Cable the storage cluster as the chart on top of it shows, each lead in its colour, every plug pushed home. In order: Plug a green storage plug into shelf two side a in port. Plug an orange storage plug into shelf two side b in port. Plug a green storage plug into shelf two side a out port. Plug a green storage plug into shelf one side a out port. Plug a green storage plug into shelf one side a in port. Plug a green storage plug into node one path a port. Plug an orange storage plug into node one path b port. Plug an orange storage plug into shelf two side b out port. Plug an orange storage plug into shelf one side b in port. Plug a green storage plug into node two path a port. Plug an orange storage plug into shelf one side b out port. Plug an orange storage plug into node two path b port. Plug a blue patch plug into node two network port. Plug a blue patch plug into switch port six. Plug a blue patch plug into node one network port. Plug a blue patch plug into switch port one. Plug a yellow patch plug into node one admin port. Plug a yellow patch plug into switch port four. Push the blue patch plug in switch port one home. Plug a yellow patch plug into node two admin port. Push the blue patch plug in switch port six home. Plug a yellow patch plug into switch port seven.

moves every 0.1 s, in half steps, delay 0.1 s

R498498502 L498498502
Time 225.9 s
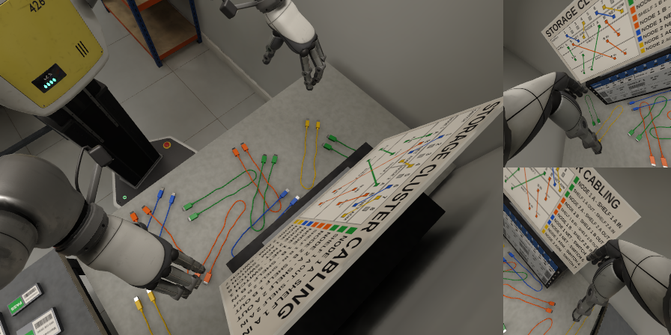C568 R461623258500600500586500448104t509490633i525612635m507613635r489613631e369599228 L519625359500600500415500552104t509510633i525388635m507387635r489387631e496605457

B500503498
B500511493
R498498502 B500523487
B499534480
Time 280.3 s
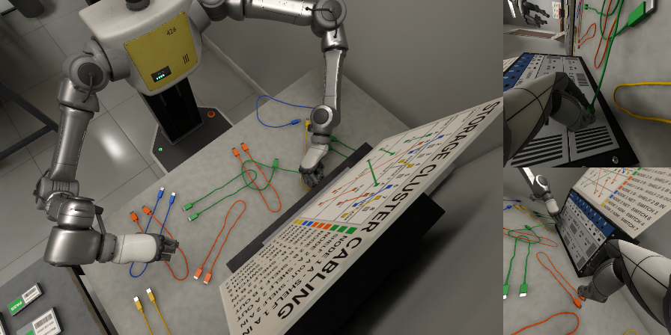C568 R439692269525597504597475494014t515529634i516572636m507547580r489543572e346700308 L555723323543569441578504562003t516462634i517435635m507451568r489453560e560659447

L510504496t504467485
L508506494t504467485
L506504490t504468485
L504500490t504467485
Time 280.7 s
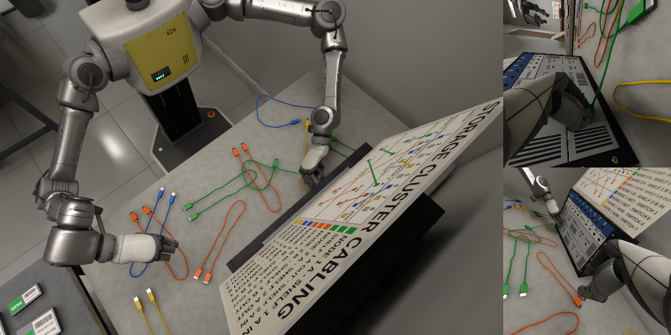C568 R439692269525597504597475494014t515529634i516572636m507547580r489543572e346700308 L555724322543569441578505562003t516462634i517435635m507451568r489453560e560660447

L506498492t504467485
L510496494t504467485
L510498494t504467485
L510502494t504467485
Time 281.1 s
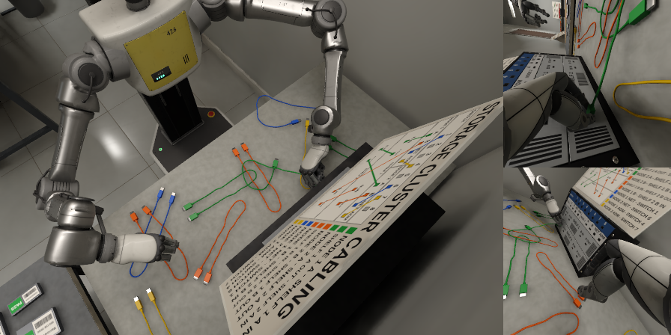C568 R439692269525597504597475494014t515529634i516572636m507547580r489543572e346700308 L555723322543569441578504562003t516463634i517435635m507451568r489453560e560659447

Lt504467485
Lt504467485
L508502494t504467485
Lt504467485
Lt504467485
L502500498t504467485
L498500504t504467485
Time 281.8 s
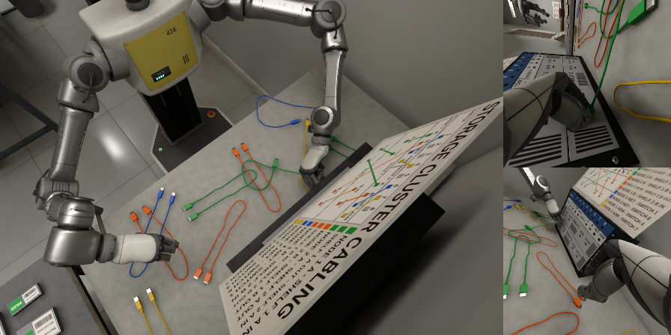C568 R439692269525597504597475494014t515529634i516572636m507547580r489543572e346700308 L555723322543569441578505562003t516463634i517435635m507451568r489453560e560660447

L496500504t504467485
Lt504467485
Lt504467485
Lt504467485
Lt503474490i505526489
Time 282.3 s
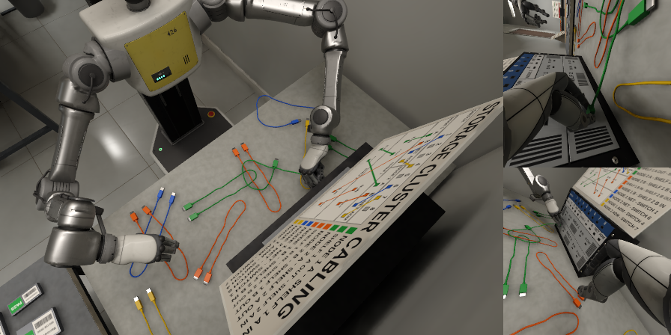C568 R439692269525597504597475494014t515529634i516572636m507547580r489543572e346700308 L555723322543568441578504563003t516463634i517435635m507451568r489453560e560659447

Lt501491497i502509497
Lt500501500i500499500
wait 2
L500498502t500500499i500499500
Lt500502500i500498500
Lt500503500i500496500
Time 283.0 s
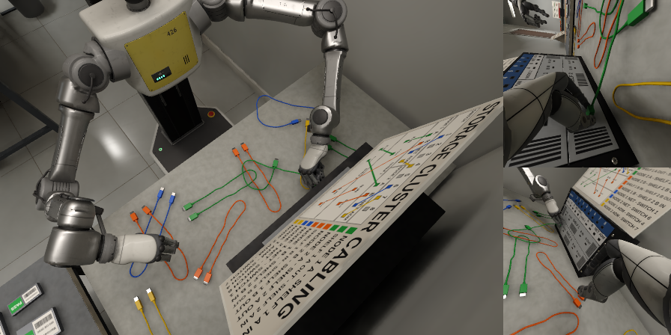C568 R439692269525597504597475494014t515529634i516572636m507547580r489543572e346700308 L555724323543568441578504562007t516466634i517433636m507451568r489453560e560659447

hold
Li500499500m500500502r500502503
L498496504m500501507r500501505
L488486516m500501508r500501506
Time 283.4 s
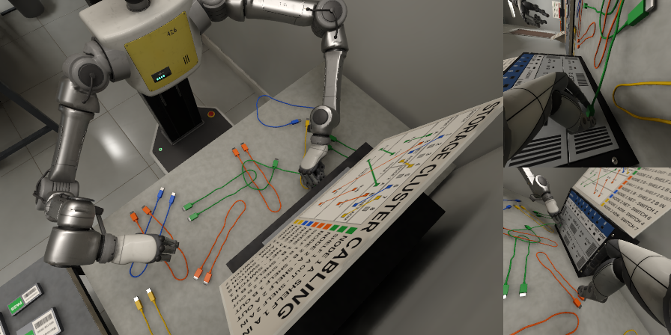C568 R439692269525597504597475494014t515529634i516572636m507547580r489543572e346700308 L555724323543568441578504562011t516468634i517429636m507451568r489454561e560659447

L478474530m500503505r500501506
L467462542502504502500i499500500m500501504r500501505
L457454549506514504500m499501504r500502504
L453450545514530508500m499499504r500501503
